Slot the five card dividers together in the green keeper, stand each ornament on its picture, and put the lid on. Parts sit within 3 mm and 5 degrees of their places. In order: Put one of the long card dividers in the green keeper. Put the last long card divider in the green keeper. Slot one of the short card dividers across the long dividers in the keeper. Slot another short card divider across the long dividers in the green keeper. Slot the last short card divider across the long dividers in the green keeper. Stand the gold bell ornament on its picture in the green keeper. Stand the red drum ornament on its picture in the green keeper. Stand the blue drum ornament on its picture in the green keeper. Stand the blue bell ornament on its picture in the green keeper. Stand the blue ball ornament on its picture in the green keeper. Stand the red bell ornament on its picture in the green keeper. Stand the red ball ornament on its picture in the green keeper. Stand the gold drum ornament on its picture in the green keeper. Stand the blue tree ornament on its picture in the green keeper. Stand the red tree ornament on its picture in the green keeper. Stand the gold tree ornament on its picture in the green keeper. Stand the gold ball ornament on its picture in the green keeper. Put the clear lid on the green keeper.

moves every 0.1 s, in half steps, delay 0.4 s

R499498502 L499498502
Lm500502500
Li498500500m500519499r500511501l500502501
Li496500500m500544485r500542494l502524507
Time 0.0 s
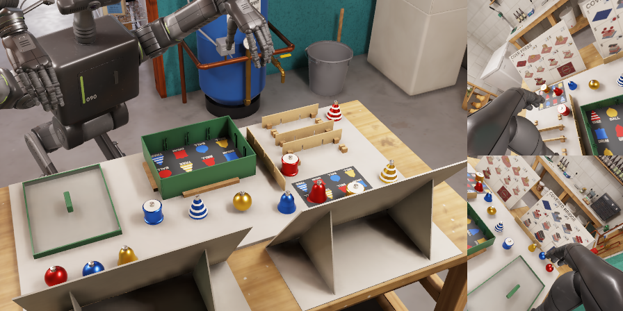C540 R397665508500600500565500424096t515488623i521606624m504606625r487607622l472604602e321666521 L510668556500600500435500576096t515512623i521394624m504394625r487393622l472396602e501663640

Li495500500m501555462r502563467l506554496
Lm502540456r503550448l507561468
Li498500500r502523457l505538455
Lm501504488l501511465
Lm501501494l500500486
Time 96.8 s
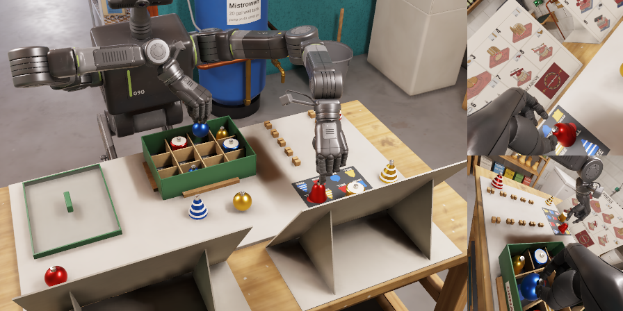C540 R479720555504600499592496461001t515534624i516557626m506544567r490541560l478540554e381665536 L557725504500600495497505600017t515476625i515430626m506457574r490460566l479461559e553689608

R497514501e503502499
hold
R497500501
hold
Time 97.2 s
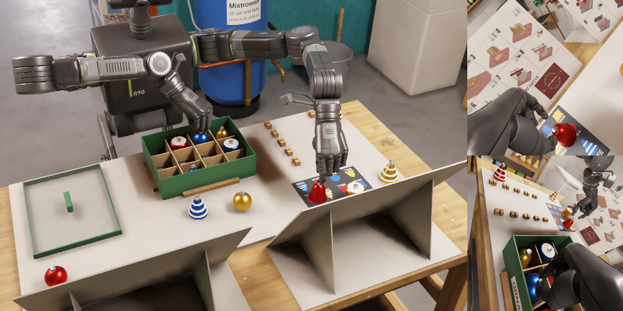C540 R479728555504600499592496461001t515534624i516557626m506544567r490541560l478540554e382669534 L557725504500600495497505600017t515476625i515430626m506457574r490460566l479461559e553689608

hold
R497500501t500502499i500498499 L496510501t500494500i500506500
Rt500499500i500500501 L496522501501500498500
Ri500501500 L496526501t500494500i500506500
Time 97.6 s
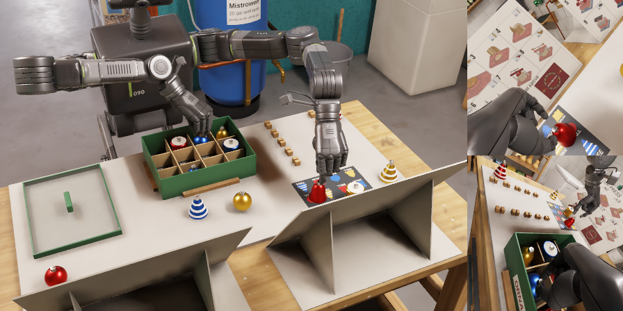C540 R479730555504600499592496461001t515534624i516557626m506544567r490541560l478540554e383669534 L557725504500600495497505600017t515476625i515430626m506457574r490460566l479461559e553689608

Rt500498500i500502500 L497518501t500495500i500506500
Rt500498500i500502499 L497510501t500495500i500506500
R497494501t500497500i499503500 L497504501t500495500i501507500
R497478501t500492500i499510500m500500502r500500502l500500502 L497500501t500495500i501507500
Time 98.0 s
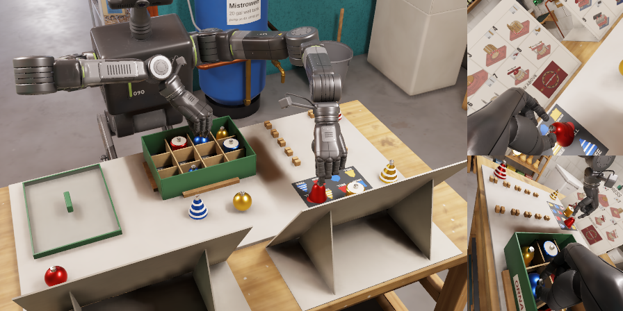C540 R479730555504600499592496461003t515533624i516558626m506544567r490541560l478540554e383669534 L557728504500600496497504600009t515470625i515436626m506457574r490460566l479461559e554690608

R495460496t500492500i499510500m500499504r500498503l501499504 Lt500499499i500503499
R480448477500506500500t500495500r500498503 Lt501494498i501506497m500500499
R466446451500514500500m500499503r500499503 Lt501490497i502510496m500500497r500500497l500500497
R447458424500520500500m500500502r500501503l500500502 Lt501490497
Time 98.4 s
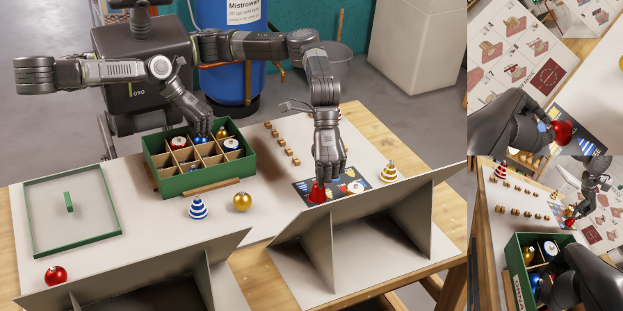C540 R479730555504600499592496461007t515530624i516560626m506544568r490541560l478540554e383669534 L557730504501600496497504600002t515466625i516442626m506457574r490460566l479461559e554691608

R438476406501524498500m500500502r500500502e428512501 L496494501m500500497r500500497
R433490398498526499500m500501502r500500502e428518501 L497480501i501509497m500500497r500500497l501499498
R433494398498526499500r500500501e434520503 L495460503500502500500m500500497l501499498
R431496397500528500500e442522504 L487432508500506500500m500500497r500500497l500499498
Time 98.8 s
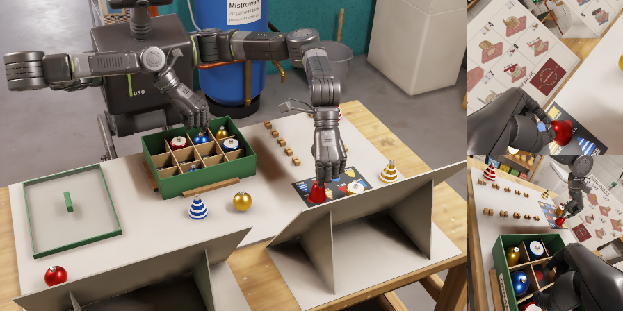C540 R474720547504600499589496454017t515524624i515569626m506543572r490540564l479539558e374667536 L557730504501600496497504600000t515465624i516443626m506457572r490460563l479460557e554691608

R430496395500530500500 L474412515500510500500
R431498397499530502500 L452408524500512500500m500500497r500499497l500500498e490460511
R433498398497530501500 L431422536500514500500e498462520
R435498398497532501500 L412444544500516500500m500500497l500499498e504472531
